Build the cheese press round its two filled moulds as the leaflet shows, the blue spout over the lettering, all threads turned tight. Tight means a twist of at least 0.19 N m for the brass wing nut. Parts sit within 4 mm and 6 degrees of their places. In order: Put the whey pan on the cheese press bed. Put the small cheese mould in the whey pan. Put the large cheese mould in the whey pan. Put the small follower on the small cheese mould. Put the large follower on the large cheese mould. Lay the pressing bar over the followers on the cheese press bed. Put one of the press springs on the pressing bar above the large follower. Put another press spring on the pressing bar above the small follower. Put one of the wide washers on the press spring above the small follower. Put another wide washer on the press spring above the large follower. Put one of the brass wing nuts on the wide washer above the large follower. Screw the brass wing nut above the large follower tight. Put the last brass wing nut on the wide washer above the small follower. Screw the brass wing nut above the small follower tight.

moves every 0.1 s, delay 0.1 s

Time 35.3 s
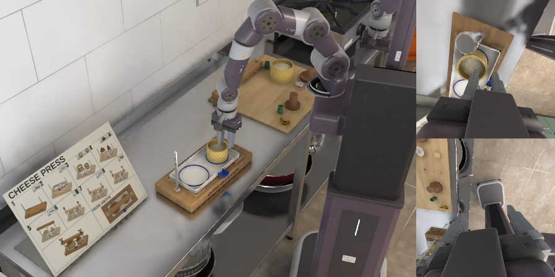C540 R652767676500600500596500473094e679662633 L519803614500600499585500448030e551680622

L508438514
L512442521
L517448529
L524462540
L528475549
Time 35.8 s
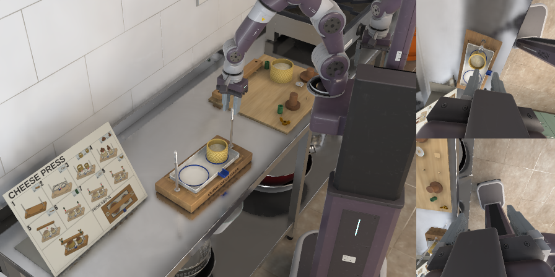C540 R652767676500600500596500473094e679662633 L524775623499600499585500448030e569665629

L530490554
L532500556
L532507556
L532510555
L532513555
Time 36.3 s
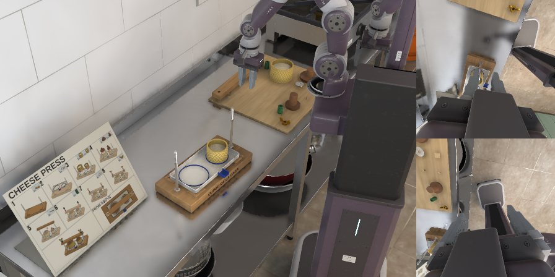C540 R652767676500600500596500473094e679662633 L540771654500600498585499448030e583660642

L532515554
L531517554
L531518554
L531520553
L530521553
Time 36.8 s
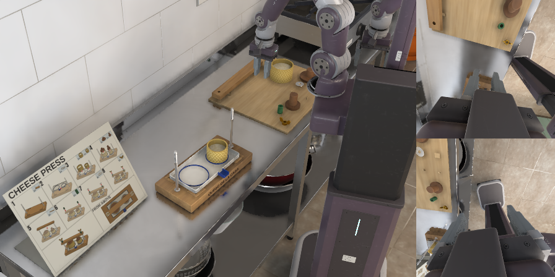C540 R652767677500600500596500473094e679662633 L556780683499600498585499448030e582665659

L531521552
L531521552
L531522552
L530522552
L530522552
